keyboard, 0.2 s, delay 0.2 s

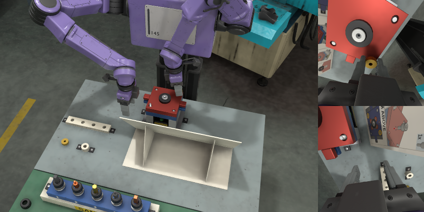R -124 1022 855, 0 100 0, -26 0 -97, 60. L 85 1014 942, 17 99 0, 0 0 100, 28. Base. Camera 1975, 0 77 64, 100 0 0

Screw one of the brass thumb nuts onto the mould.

L> i1 z15
